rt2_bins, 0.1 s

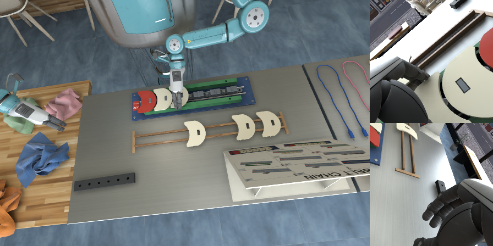R 446 -397 153, 0 0 -100, 59 81 0, 27, tips 15 26 124, 23 68 125, 6 68 125. L 333 60 43, 4 -9 -100, -100 1 -4, 96, tips 16 14 122, 21 -110 122, 4 -109 124. Base. Camera 751 121 736, -38 -5 -93, 11 99 -10

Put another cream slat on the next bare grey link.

0 128 128 128 128 128 128 181 128 128 128 128 128 128 128 128 128 128 128 128 128 128 128 7 128 128 128 128 128 128 128 128 128 128 128 128
